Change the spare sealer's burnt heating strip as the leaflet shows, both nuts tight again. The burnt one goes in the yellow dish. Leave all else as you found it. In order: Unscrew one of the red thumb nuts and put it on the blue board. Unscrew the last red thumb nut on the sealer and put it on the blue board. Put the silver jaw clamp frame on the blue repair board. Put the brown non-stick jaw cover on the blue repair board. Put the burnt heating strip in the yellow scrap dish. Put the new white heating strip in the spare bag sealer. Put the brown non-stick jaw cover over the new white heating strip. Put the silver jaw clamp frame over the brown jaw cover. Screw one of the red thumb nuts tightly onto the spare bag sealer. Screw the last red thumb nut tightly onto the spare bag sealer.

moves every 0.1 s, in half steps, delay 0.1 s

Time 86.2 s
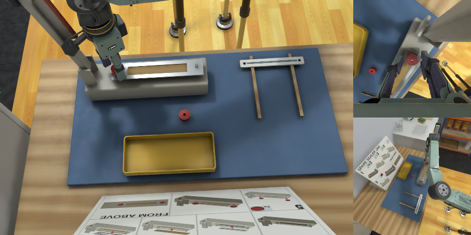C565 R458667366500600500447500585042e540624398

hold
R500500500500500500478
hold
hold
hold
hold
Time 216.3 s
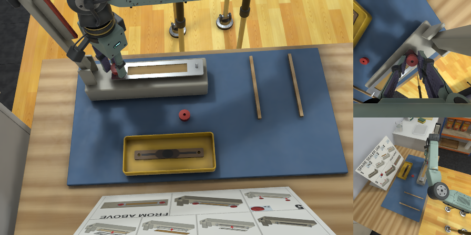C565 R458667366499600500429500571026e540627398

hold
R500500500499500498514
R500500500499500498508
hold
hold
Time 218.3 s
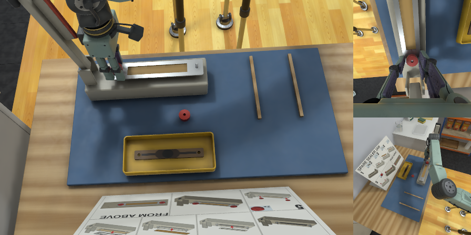C565 R458667366501600500498500400034e540615402

hold
hold
R500500500500500500488
hold
hold
hold
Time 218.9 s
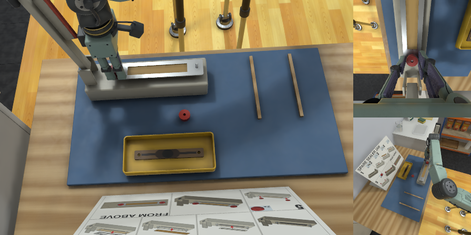C565 R458667366501600500503500400027e540614402

hold
R500500500500500500495
R500500500500524500500
R500500500500566500500
R500500500500598500500
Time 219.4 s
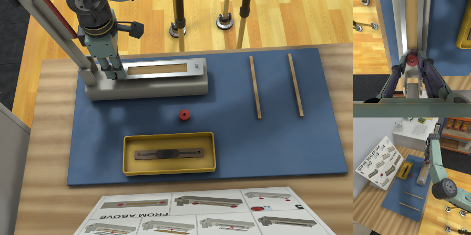C565 R458667366501600500496500400026e540615402

R500500500500606500500e501528489
R500500500500610500500
R500500500500608500500
R498500501500610500500
R498500501502608499500
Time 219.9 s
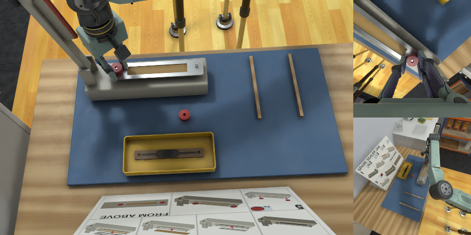C565 R458667366500600500417500445026e541621400

R498500501502608499500
R498500501502610499500
R498500501502608499500
R498500501502608499500
R498500501500584500500
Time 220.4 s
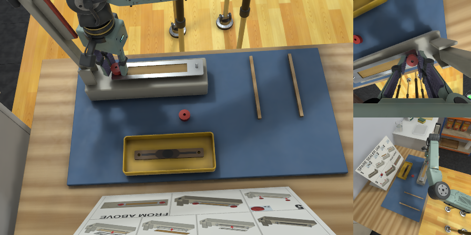C565 R458667366500600500409500541026e540625398

R498500501500540500500
R500500500500510500500
hold
hold
R498500501500500500514
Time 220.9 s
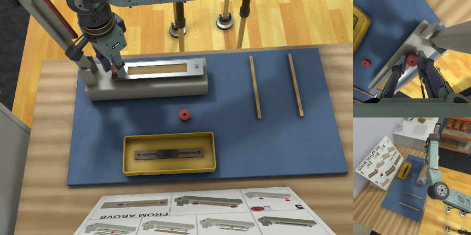C565 R458667366500600500431500572026e540626398

R498500501500500500508
hold
hold
R502500499500476500500
R502500499500434500500e501496502
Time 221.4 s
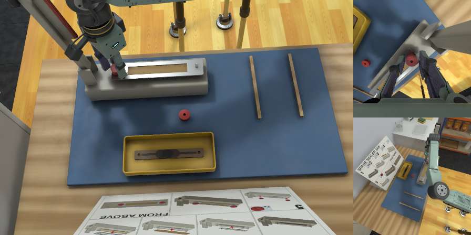C565 R458667366500600500429500571034e540626398

R501500502500404500500
R500500500500392500500
R500500500500390500500
R500498500500390500500
R500500500500392500500
